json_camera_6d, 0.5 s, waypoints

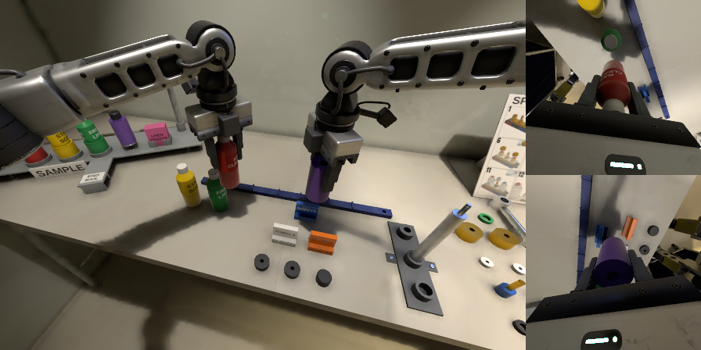R 122 3 437, 0 75 67, 23 65 -73, 51. L -79 -38 453, 0 74 67, 82 -38 42, 46. Base. Head 0 42. Camera 486, 0 -74 -67
{"right": {"position": [0.122, 0.003, 0.437], "rotation": [0.972, -0.157, 0.172, 0.233, 0.646, -0.727], "gripper": 0.051}, "left": {"position": [-0.079, -0.038, 0.453], "rotation": [-0.566, -0.554, 0.611, 0.825, -0.379, 0.419], "gripper": 0.046}, "base": [0.000, 0.000, 0.000], "head": [-0.001, 0.733]}

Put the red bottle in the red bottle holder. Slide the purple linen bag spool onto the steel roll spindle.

{"right": {"position": [0.034, -0.024, 0.420], "rotation": [0.944, -0.218, 0.248, 0.330, 0.632, -0.701], "gripper": 0.047}, "left": {"position": [-0.197, -0.008, 0.419], "rotation": [-0.719, -0.460, 0.521, 0.695, -0.479, 0.537], "gripper": 0.042}, "base": [0.000, 0.000, 0.000], "head": [-0.001, 0.732]}
